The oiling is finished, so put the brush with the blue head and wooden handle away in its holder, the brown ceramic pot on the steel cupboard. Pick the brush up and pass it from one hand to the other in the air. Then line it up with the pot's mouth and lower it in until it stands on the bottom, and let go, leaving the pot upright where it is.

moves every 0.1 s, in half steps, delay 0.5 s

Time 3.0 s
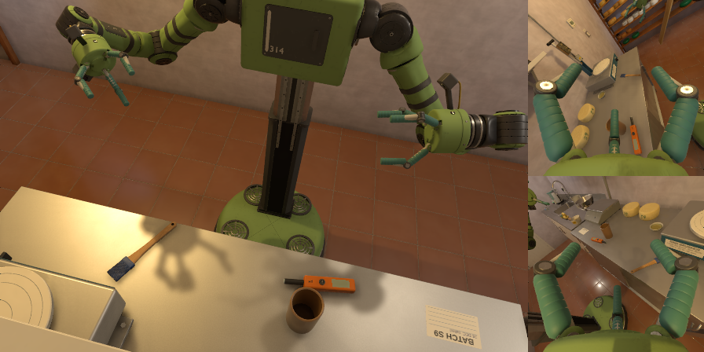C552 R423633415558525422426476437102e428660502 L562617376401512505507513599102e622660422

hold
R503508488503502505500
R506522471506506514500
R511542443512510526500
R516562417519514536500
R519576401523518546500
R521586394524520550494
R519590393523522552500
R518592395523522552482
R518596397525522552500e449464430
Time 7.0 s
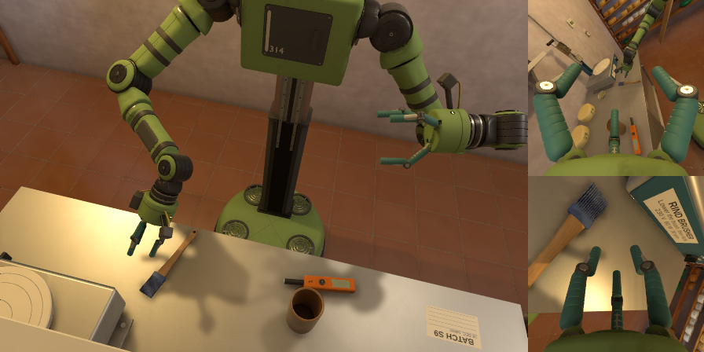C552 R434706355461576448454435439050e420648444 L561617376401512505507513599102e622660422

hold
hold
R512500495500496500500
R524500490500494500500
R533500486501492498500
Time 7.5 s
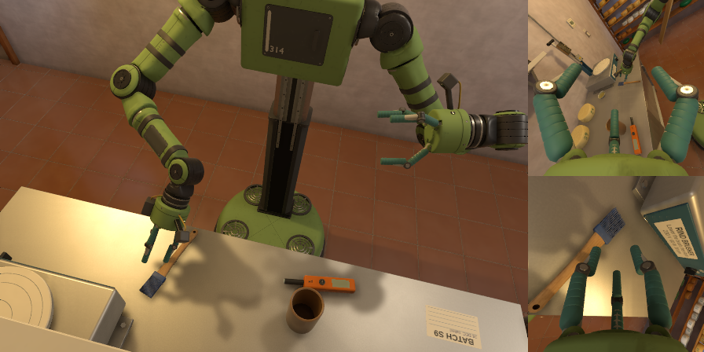C552 R442706352465576445459435436050e423648439 L562617376401512505507513599102e622660422

R533500486501492498500
R524500490
hold
R505500497
hold
hold
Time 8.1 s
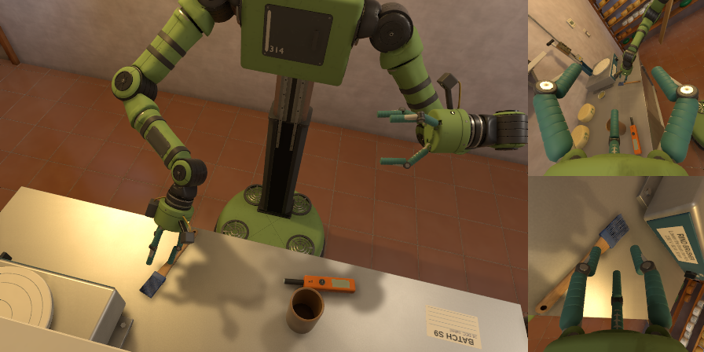C552 R446706350467576444461435434050e425648438 L562617376401512505507513599102e622660422

R501502498
R502504499e500494494
R503508497498500501500e500492492
R503510497e500492492
R503512497e502494492
R505512497500498500500e502496492
R505512497e502496492
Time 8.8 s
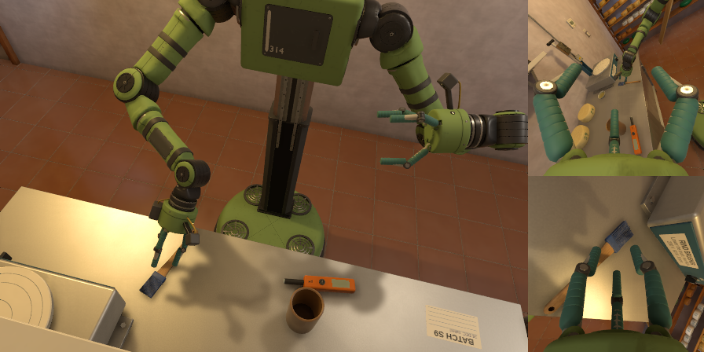C552 R448706349468576444462436434050e426649437 L562617376401512505507513599102e622660422

R503512497e504498493
R503514497e504496493
R502514499e504496493
R502514499e502496494
R500514500e502498494
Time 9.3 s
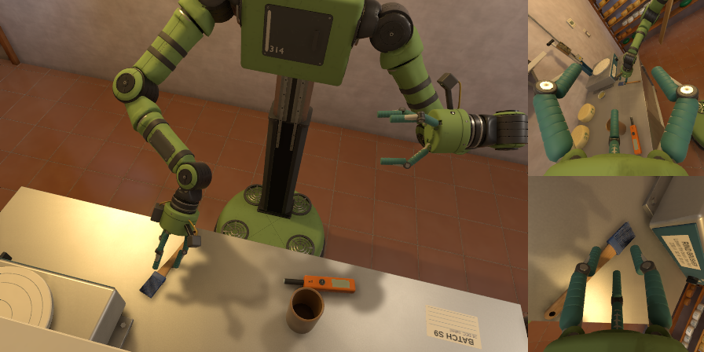C552 R449708349468576443462435434050e426647435 L562617376401512505507513599102e622660422

R500514500e502498494
R500514500e504498493
R500514500e504496495
R500514500e504498495
R500516500e504498495
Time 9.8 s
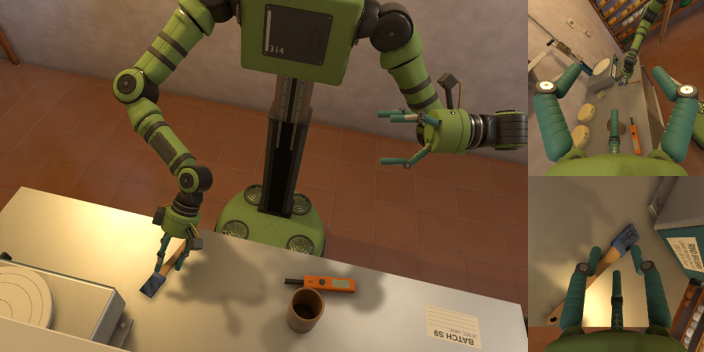C552 R449710348468576443462435434050e427647434 L562617376401512505507513599102e622660422

R500514500e504498495
R500500500e499502502
hold
hold
hold
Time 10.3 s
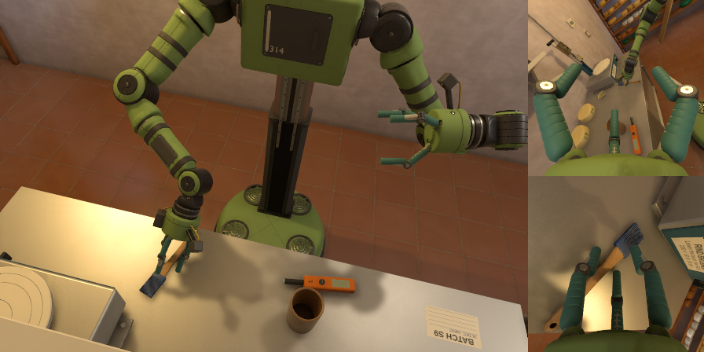C552 R449713348468576443462435434050e427646433 L562617376401512505507513599102e622660422

hold
hold
R500504500500500500487
R500506500500500500460
R500508500500502500460
